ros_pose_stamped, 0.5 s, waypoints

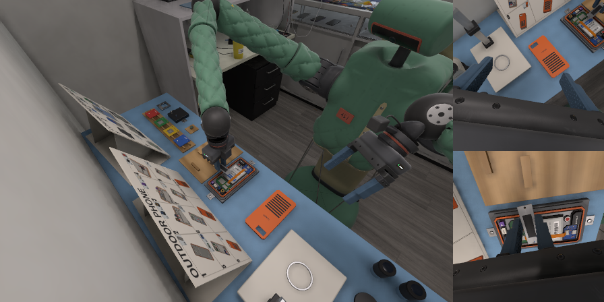R 657 -223 885, 0 -1 -100, -99 -13 0, 21. L 552 114 1067, 62 -27 -73, -65 -70 -30, 110. Base. Camera 914 156 1483, -40 -52 -75, -77 64 -4
right_pose: {position: {x: 0.6571, y: -0.2227, z: 0.8849}, orientation: {x: 0.753, y: -0.658, z: 0.001, w: 0.003}}
right_gripper: {position: 0.0214}
left_pose: {position: {x: 0.5525, y: 0.1141, z: 1.0666}, orientation: {x: -0.846, y: 0.389, z: -0.365, w: 0.007}}
left_gripper: {position: 0.1100}
base: {forward: 0.0000, left: 0.0000, turn_left: 0.000}

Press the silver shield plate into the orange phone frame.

right_pose: {position: {x: 0.6778, y: -0.1930, z: 0.8779}, orientation: {x: 0.731, y: -0.682, z: 0.001, w: 0.000}}
right_gripper: {position: 0.0191}
left_pose: {position: {x: 0.5527, y: 0.1143, z: 1.0665}, orientation: {x: -0.846, y: 0.389, z: -0.365, w: 0.007}}
